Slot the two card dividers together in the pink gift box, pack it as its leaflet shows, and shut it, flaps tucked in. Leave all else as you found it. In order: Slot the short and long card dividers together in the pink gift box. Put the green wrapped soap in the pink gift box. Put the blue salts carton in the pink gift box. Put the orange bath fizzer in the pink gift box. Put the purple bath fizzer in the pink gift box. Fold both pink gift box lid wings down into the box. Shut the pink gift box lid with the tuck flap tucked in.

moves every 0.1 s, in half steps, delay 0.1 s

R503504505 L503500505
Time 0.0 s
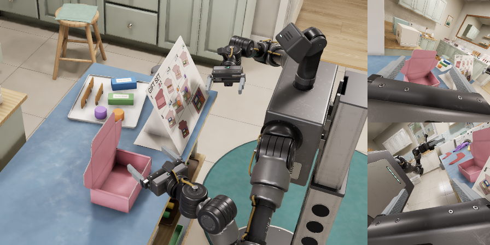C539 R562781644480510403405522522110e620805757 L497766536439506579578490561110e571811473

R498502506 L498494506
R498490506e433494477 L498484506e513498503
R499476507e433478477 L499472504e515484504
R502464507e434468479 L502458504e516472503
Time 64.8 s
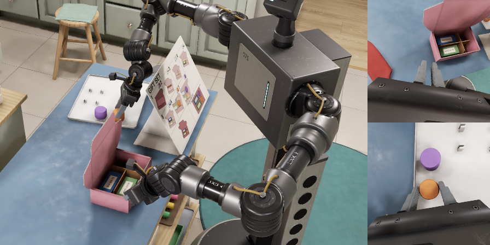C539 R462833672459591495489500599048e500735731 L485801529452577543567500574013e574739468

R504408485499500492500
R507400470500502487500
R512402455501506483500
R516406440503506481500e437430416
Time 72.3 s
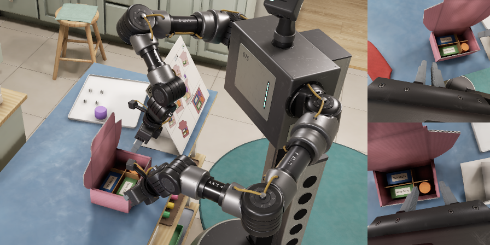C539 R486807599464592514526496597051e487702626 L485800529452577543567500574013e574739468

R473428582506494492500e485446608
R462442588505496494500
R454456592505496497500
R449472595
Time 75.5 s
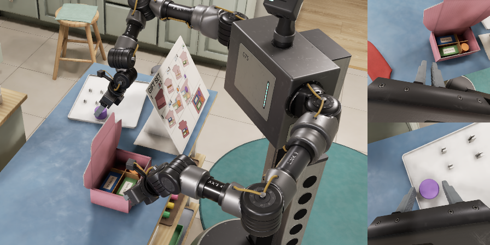C539 R444834675452587515530500596064e489734716 L485801529452577543567500574013e574739468

R503500503500500500482
hold
hold
hold
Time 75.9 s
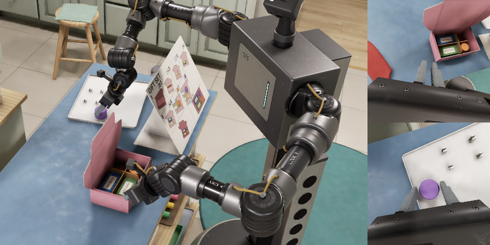C539 R444834675452587515530500596049e489734716 L485800529452577543567500574013e574739468

hold
hold
R504480501
R503456500
R505428494
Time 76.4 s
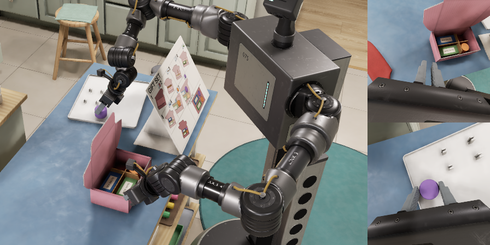C539 R444831675452587515529500596048e489733716 L485801529452577543567500574013e574739468

R509412486501498498500e488454480
R515402473504496495500e478444464
R522402461504496495500e475444453
R532406446504494495500e468432432
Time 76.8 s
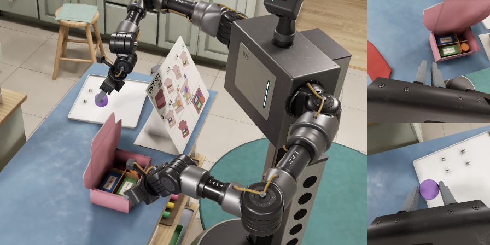C539 R446813671453587515527499596048e489724717 L485800529452577543567500574013e574739468

R540416440504494495500e468414411
R545422431504496495500e470404396
R553432427504498495500e477404387
R558442421504498495500e485406375
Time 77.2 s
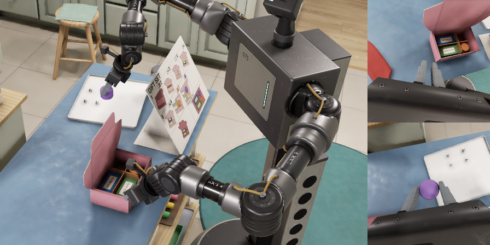C539 R454796658455588514524496597048e485706704 L485800529452577543567500574013e574739468

R559450417503498497500e493416369
R563460412e496440368
R564470408501498498500e500456369
R563482407e511460363
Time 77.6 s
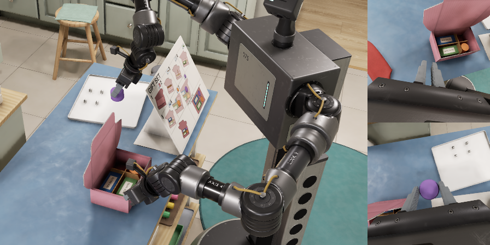C539 R466786641456589515523495597048e485688680 L485800529452577543567500574013e574739468

R564492402e518470361
R560506401e516496369
R554518399500502500500e512518377
R543536403499504502500e507540383
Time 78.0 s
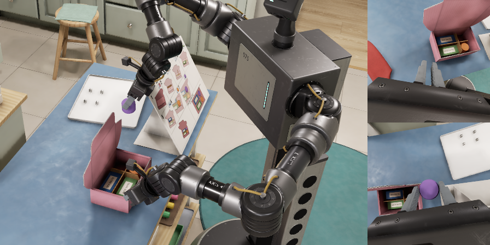C539 R477785621456589515522494597048e489680652 L485801529452577543567500574013e574739468

R529552409497504503500e501558396
R507570423496504505500e494574417
R489582436495506506500
R472586456495506506500
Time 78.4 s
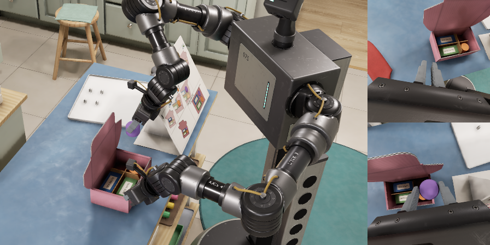C539 R481796603455588516526496597048e492688628 L485801529452577543567500574013e574739468

R461582472495506506500
R462564489496504505500
R472544500497502503500
R486520504e483536514
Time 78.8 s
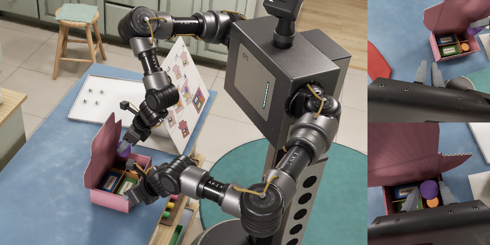C539 R473812597453587515530499596048e489704621 L485801529452577543567500574013e574739468

R497506503
hold
hold
R504516501
R503534503
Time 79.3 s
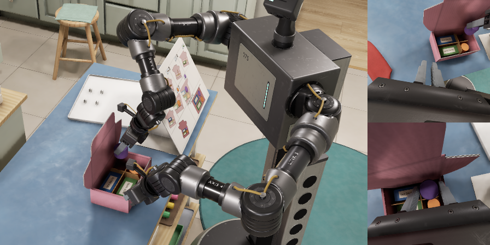C539 R472813597452587515529500596048e488707623 L485800529452577543567500574013e574739468

R503550503
R503554503
R504550501
R504538501
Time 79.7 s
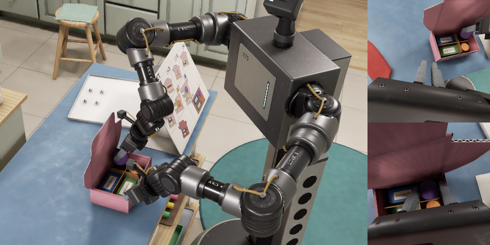C539 R471822597452587515529500596048e487715621 L485801529452577543567500574013e574739468

R504526501
R504516501
R503510500
R504510498
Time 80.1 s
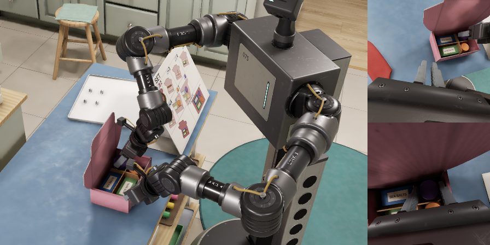C539 R471828596452587515529500596048e487721620 L485801529452577543567500574013e574739468

R504512498
R504516501
R503518503
R503518503
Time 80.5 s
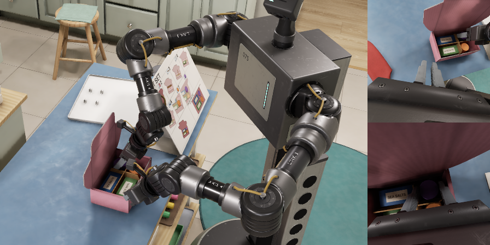C539 R471830596452587515529500596048e487723620 L485801529452577543567500574013e574739468

R504512501
R506506502
hold
hold
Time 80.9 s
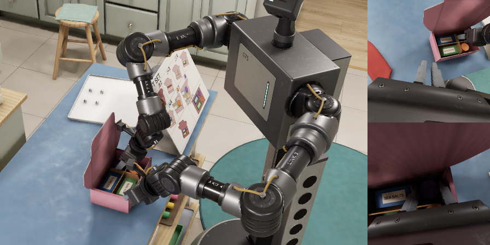C539 R471833596452587515529500596048e487725619 L485801529452577543567500574013e574739468

R503500503502502501503 L499498489498506499511
R503498503 L493496474497512497500
R504484501500500500500 L485494453495520496500
R507466501e498476506 L481494439493528496500
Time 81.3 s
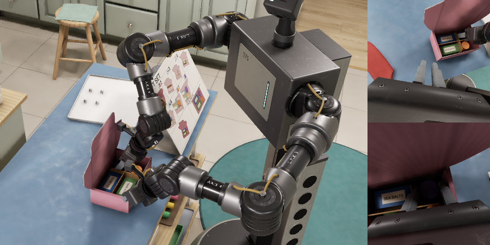C539 R471833596452586515530500595049e487726619 L484800528454577544569500572015e573738468

R511444499500498500500e500454506 L481490429491532495500
R517430499500494500500e503444505 L484490429491534495500
R521424500504482498500 L490492431491534495500
R523428504507470495500 L493494437491534495500
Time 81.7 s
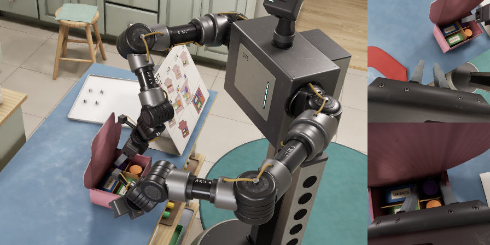C539 R473823595452587514528500596051e488716619 L479799512468581549584501554024e568730472

R522436511508464494500 L499496445491534495500
R519442521506462492473 L501496452491534495500e401470605
R517448527508464491500 L507494461491532495500e406484609
R517450530508464491500 L510488469488532498500e417502605
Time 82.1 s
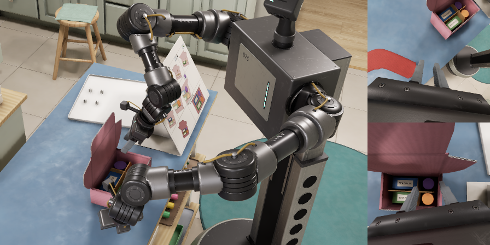C539 R476808597453588506504495600047e488702626 L478798499483585551595500532024e555721483

R516454531508464491500 L515488482488530498500e435512587
R514458533508464491500 L519492493490528497500e454512564
R511464533509462489500 L523498501493520496500e467518545
R509466533507462488500 L522502505494512498500e472528539
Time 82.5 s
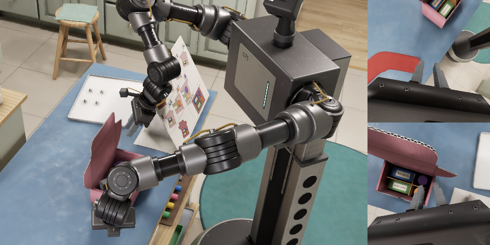C539 R478798603458591499477490597024e486691639 L478794493496588547600500509024e546716494

R504470532507464488500 L518504507497506500500
R501476530507464488500
R501480527507464488500
R499482523507464488500e488518573
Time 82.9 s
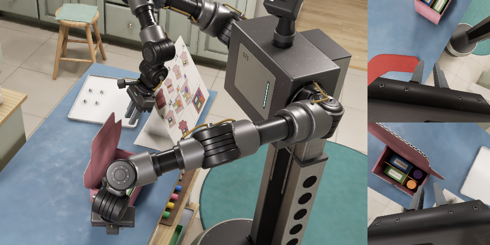C539 R479792610466594494451488586024e485686657 L479794493500590544600499502024e545714496

R496486523507464488500e485532571
R493492520506464487500
R490496518506464487500
R488498511506464487500
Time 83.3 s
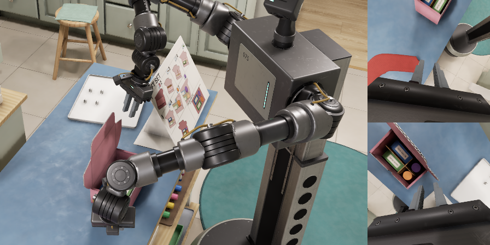C539 R477788615477597492429489570024e483689672 L479794493500590544600499502024e545714496

R486500507506464487500
R486504504506464487500
R483508501506466487500
R483510499505468488500 L512504505
